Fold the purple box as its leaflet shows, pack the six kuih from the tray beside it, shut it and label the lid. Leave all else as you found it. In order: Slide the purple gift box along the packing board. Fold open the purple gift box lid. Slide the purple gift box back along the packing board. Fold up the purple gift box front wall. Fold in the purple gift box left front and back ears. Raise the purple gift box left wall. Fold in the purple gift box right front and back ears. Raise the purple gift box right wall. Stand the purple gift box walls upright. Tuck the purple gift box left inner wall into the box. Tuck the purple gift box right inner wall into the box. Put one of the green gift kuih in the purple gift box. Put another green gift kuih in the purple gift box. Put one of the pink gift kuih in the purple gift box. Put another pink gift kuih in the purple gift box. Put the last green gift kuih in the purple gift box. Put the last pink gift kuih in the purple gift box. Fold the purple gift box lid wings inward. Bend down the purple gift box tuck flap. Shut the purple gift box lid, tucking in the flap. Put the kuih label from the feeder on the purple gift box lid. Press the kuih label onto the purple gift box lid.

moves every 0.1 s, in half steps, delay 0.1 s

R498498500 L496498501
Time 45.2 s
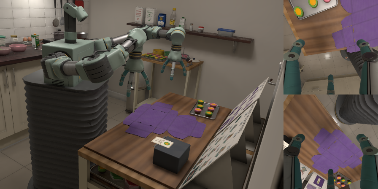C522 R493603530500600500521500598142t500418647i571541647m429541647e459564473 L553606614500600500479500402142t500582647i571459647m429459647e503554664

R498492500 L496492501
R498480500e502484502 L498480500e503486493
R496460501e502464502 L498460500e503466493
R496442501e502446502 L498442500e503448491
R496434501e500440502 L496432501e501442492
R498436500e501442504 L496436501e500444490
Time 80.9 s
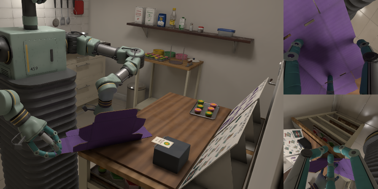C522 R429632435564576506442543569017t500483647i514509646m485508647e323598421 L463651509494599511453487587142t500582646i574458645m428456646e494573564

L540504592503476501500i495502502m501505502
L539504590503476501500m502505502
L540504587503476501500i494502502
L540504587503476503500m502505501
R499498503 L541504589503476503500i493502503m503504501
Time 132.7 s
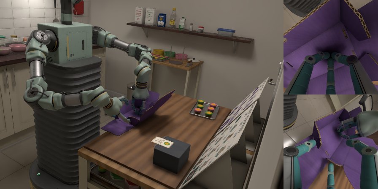C522 R481639534545561565588457480085t500450647i544526647m456526647e386613506 L505651567500600499555501584006t500511647i510494647m490494647e505583637

R407516459472488446500t500511500i490494500m510494500
R413528467468488441500t500512500i489494500m510494500 Li501500502
R418538476467486439500t500502500i497498500m502499500
R420548482467486439500t500510497i486492496m513492496e387562562
R422554483467486439500t500503500i496498500m504498500
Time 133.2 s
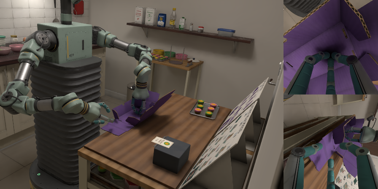C522 R462644525563553557565424499053t500467647i530517647m470518647e358622508 L505651567501600499555500584006t500511647i510494647m490495647e505583637

R427564486471488444500t500509498i489494497m511494497 Li500501502
R441576490476490455500t500498501i502501501m498501501
R476578503486494473500t500498501m498501501
R509568516m496502502 Lm501499500
R530540524
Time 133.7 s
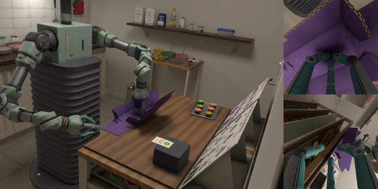C522 R448659522576537554531407521042t500470646i525514646m475514646e343636526 L504651567500600499555501584005t500511647i509495647m491495647e505583637

R532508524496496499500 Li502500502
R522470512493488496500 Li502500501
R513446502489480493500
R512438497487470491500 Lm499500500
R515442495488462493500m499501500 Lt500502501i502501501
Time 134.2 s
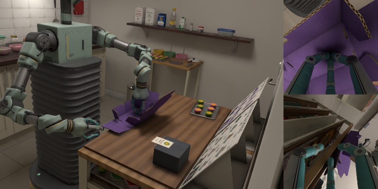C522 R453659526574537557527407526043t500470647i526515646m474514646e347636525 L504651567500600499555501584005t500510646i509494646m491494646e505583637

R522446498488458495500
R529448500489458497500 Li503501502
R540448501490462501500
R551450502493470506500m499502501
R561456503497484511500
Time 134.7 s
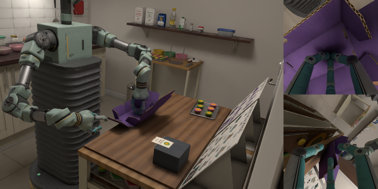C522 R457647525556540572514409540043t500470647i526515646m474514646e361628513 L504651567500600499555500584005t500510646i509494646m491494646e505583637

R564464506498496515500m498502501 Lt500502502m498500501
R567470507498504515500
R567474509498506515500 Lt500503502m498501501
R566476512496508516500
R562478519494506516500 Li504502502
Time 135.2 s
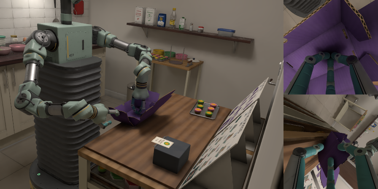C522 R470640526548546574520412542044t500470647i526515646m474515647e378621509 L505651567500600499555500584005t500510646i509494646m491494646e505583637

R551476533490504515500
R543478546487502512500m498502500
R534484551488502508500 Lm497501501
R531492547m498503500
R527502542500500500500
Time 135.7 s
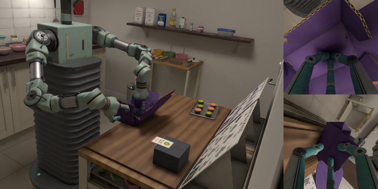C522 R481636533545556570530417547044t500470647i526515646m474515646e388617508 L504651567500600499555500584005t500510646i509494646m491494646e505583637

R525506543505500496500 Lt500504502
R525510541507500496500
R522508539507500496500
R520504534i501501501m500502501e519518522 Li505502503m497500502
R516504527i501503501 Lm497499502
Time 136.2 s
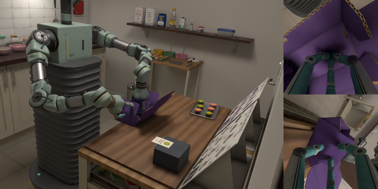C522 R486636541546554571529416545044t500470647i526513646m473516646e392620512 L504651567500600499555500584005t500511646i509495646m491495646e505583637

Ri501503502 Li505501503
Ri501502501m500500501
R505500509m500499500
Rt500502500m501498500 Li506500503m497498502
Lt500503503
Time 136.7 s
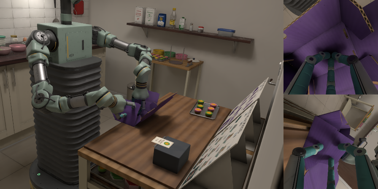C522 R487637543546553571529415545046t500469647i526516647m473517647e393621513 L504651567500600499555500584005t500511646i509495646m491496646e505583637

Lm497497502
Rm501499499
Rt500503499 Lm496498501
Rt500504499 Lt500504502m496498501
R499500498
R483494472498500501500i501500500m499500500 Li507501502
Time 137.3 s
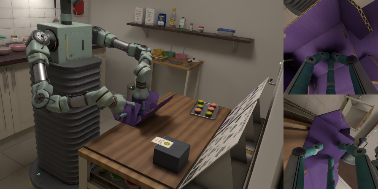C522 R488637543546554571529416545045t500468647i526516647m475515646e393621513 L505651567500600499554500584006t500510647i509494647m490494647e505583637

R466490441495500504500t500504500
R452494416496500501500t500501500
R447504411504500499500t500498500 Lt500505502m498499501
R445516412510500493500t500498500
R450522421517502495500
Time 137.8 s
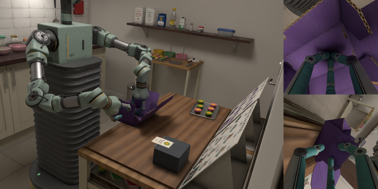C522 R479636529546554571529416545044t500471646i527516647m474515646e385617508 L505651567501600499554500584006t500510646i510496646m489494646e505583637

R465518446529510508500i499499499 Lm499499502
R483510472539518526500 Lt500505503
R498504492545522541500 Lm499499502
R502502499547524547500 Li505498503m499499502
R503500503548524549500 Lt500506503
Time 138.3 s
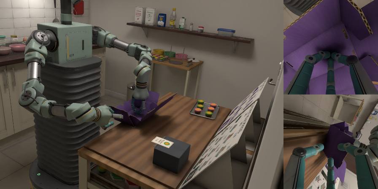C522 R473639520547541578544412519043t500470646i526515646m474515646e383616506 L505651567501600499554501584006t500510646i511496646m490494647e505583637

R501500502548526549500 Li504498503
R501500502548526548500 Li504497503
R501500502548526548500 Li503497503m498499501
R501502504547524547500e499514511 Lt500506502i503496503
R503500503543522541500e501522516
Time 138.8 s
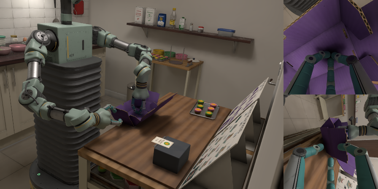C522 R473639520550531581571431483043t500470646i526515646m474515646e383616506 L505651567501600499555501584006t500510647i511497647m491495647e505583637

R501500504529516527500 Li502495503
hold
R501498502503502503500 Li502494503
Li502494503
Li502493503
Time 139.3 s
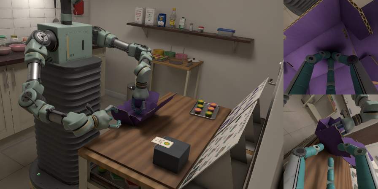C522 R474639521553524581579451463043t500470646i526515646m474515646e382619508 L505651567500600499555501584006t500511646i510497646m490495647e505583637

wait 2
Rt500497500i502502500m498501500 Li501492503
Rt500489500i510506500m491506500
Rt500481500i517510500m484510500 Lt500504503
Rt500476500i521512500m479512500 Li501491503m499499501
Rt500474500i523513500m477513500
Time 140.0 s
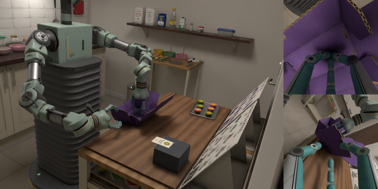C522 R474639521553524581579451463071t500456646i537522646m463522647e382619508 L505651567500600499555501584006t500511646i510496647m490494647e505583637

Rt500476500i524514500m476514500
Rt500474499i522513500m477513499 Li500491502m500500501
Rt500476496i524514494m476514494 Lt500506502
Rt500476490i523513488m477513488 Lm500501501
Rt500475484i525514483m476514483
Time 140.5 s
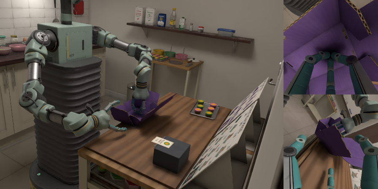C522 R474639521553524581579451463142t500418646i570541646m430541646e382619508 L505651567501600499555501584006t500510647i510495647m490493647e505583637

Rt500480485i519511486m482511486
Rt500487489 Li502494503
Rt500496495
Lm499500501
hold
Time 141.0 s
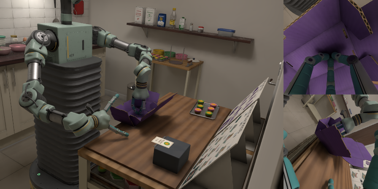C522 R474639520553524581579451463142t500391627i596555629m406555630e382619508 L505651567501600499555501584006t500511646i507491646m491495647e505583637

Li504497503
Li505497503
Li505498503
Lt500504502i506498503
Li506499503
Lm498500501
R507498510 Li507500503
R515498523 Li507501503
R527498542 Lt500503502i508501503
R538500560 Li508502503
R547498574 Li509502503
R550498579 Li509503503
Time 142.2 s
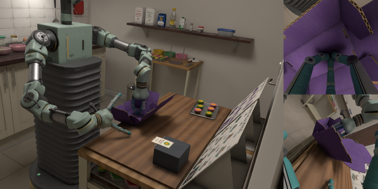C522 R478639528553524581579451463142t500392627i596555628m406555630e385621510 L505651567501600499554501584006t500511646i507491646m491495647e505583637

R544498572495500504500
R539498561490500507500 Li510504503
R532498551484500511500 Li510504503
R529498543481500512500 Li510504503
R520498532484500509500
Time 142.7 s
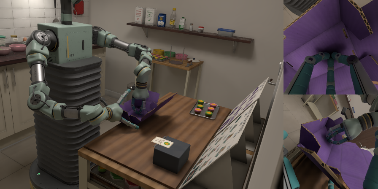C522 R487639541551531580581453466142t500392627i596555628m406555630e390622513 L505651567501600499554501584006t500511646i509494646m491495647e505583637

hold
Lt500502502
hold
Lm497500501
Rt500503502i498499501m502499501 Lt500503503
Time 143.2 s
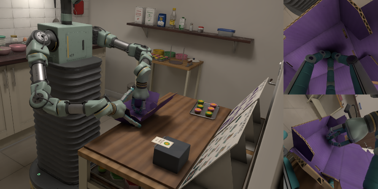C522 R489639544551537578583453469142t500392627i596555628m406555630e391621513 L505651567501600499555500584006t500510647i512498646m491494647e505583637

Rt500511510i490494507m510494507 Li506498504
Rt500513511i489493508m511493508 Li505497504
R502500501t500511509i489493508m511493508 Lt500505502i505497503
Rt500499499i490494508m498501499 Li505496503
Ri489494508m495502497 Li504496503m499500501
